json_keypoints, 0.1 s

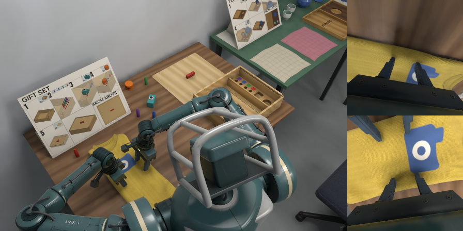R 428 87 28, -4 19 -98, 97 24 1, 51. L 398 196 30, 5 -19 -98, 97 23 0, 53. Base. Camera -254 277 1172, 58 -29 -76, -44 -90 1
{"right": {"points": [432.5, 65.0, 146.2, 393.7, 78.9, 28.1, 462.2, 95.8, 28.7]}, "left": {"points": [392.5, 219.2, 147.7, 433.6, 204.4, 30.1, 362.6, 187.3, 30.1]}, "base": [0.0, 0.0, 0.000]}

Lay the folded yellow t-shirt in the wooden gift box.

{"right": {"points": [431.6, 65.4, 138.2, 392.8, 79.3, 20.1, 461.3, 96.2, 20.7]}, "left": {"points": [392.5, 219.2, 139.7, 433.6, 204.4, 22.1, 362.6, 187.3, 22.1]}}
